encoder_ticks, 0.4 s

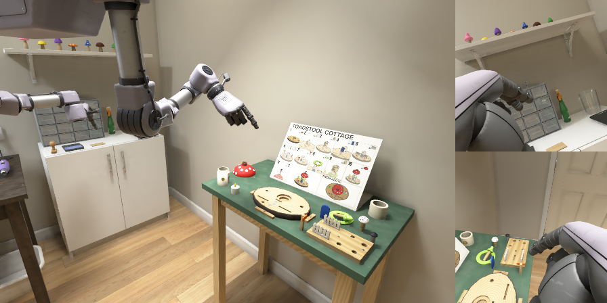R joints 0 -2 105 -50 -104 127, 382 -403 335, 38 -32 -87, -64 -77 0, 71, tips 15 -12 123, 26 104 124, 5 44 75, -11 40 66, -27 37 59. L joints -10 24 100 127 44 -80, 500 454 273, 65 29 -70, -40 -66 -64, 96, tips 15 12 123, 26 -105 124, 5 -106 125, -16 -106 122, -40 -102 103. Torso joints 805. Base. Camera -449 -635 528, 89 32 -33, 34 -94 1
2047,2022,3239,1476,865,3489,71,15,-12,123,26,104,124,5,44,75,-11,40,66,-27,37,59,1935,2320,3183,3496,2551,1132,96,15,12,123,26,-105,124,5,-106,125,-16,-106,122,-40,-102,103,805,0,0,2048

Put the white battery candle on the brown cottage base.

2046,2023,3241,1478,865,3489,71,15,-12,123,26,104,124,5,44,75,-11,40,66,-27,37,59,1936,2318,3183,3494,2552,1131,96,15,12,123,26,-105,124,5,-106,125,-16,-106,122,-40,-102,103,805,-2,17,2061
